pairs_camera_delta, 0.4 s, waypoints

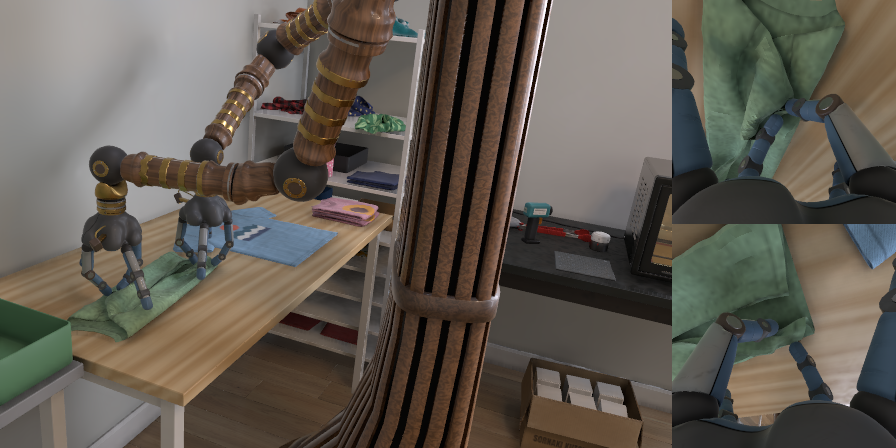R -348 93 1555, -9 95 31, 99 4 16, 29, tips 0 -24 178, 146 0 158, 0 24 178, -146 0 157. L -502 142 1324, -9 94 32, -66 18 -73, 12, tips 0 16 178, 137 0 165, 0 -15 178, -140 0 163. Base. Camera 1427, 9 -94 -32

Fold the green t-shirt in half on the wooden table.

R: position x=-13 y=-5 z=+2 rotation rx=+0.0 ry=+0.0 rz=+0.0 grip=+1 thumb thumb_x=+0 thumb_y=+0 thumb_z=+0 index index_x=+1 index_y=+0 index_z=+0 middle middle_x=+0 middle_y=+0 middle_z=+0 ring ring_x=+0 ring_y=+0 ring_z=+0 | L: position x=+0 y=+0 z=+0 grip=+14 thumb thumb_x=+0 thumb_y=+7 thumb_z=+1 index index_x=+8 index_y=+0 index_z=-7 middle middle_x=+0 middle_y=-7 middle_z=+1 ring ring_x=-6 ring_y=+0 ring_z=-5
